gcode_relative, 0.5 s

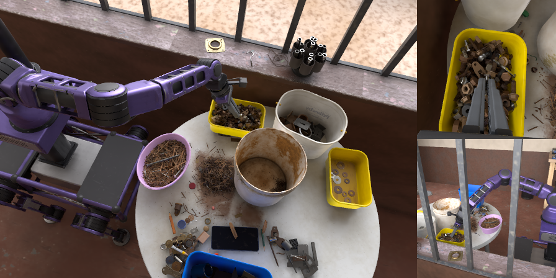R 649 261 73, 46 6 -89, 12 -99 -1, 4. Camera 702 -394 1042, -11 47 -88, 96 28 3

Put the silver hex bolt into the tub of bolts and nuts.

G91 G1 X-1.0 Y-0.2 Z3.5 A0.0 B0.0 C0.0 S20.2
